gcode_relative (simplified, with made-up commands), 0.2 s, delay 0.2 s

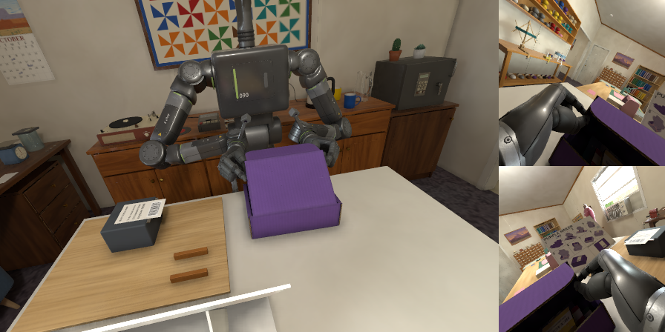R 437 -103 120, 86 40 -31, 48 -84 27, 0, tips 17 39 124, 16 55 126, 6 45 62, -10 43 56, -22 42 51. L 448 111 120, 82 -48 -31, -56 -78 -27, 0, tips 17 -40 124, 16 -54 125, 6 -45 63, -10 -43 56, -22 -42 51. Base. Camera 976 -146 458, -87 9 -49, 16 98 -10

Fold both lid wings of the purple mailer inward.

T1 M100 (thumb) -1.1 -0.2 0.5
T2 G91 G1 X0.4 Y-0.5 Z-0.1
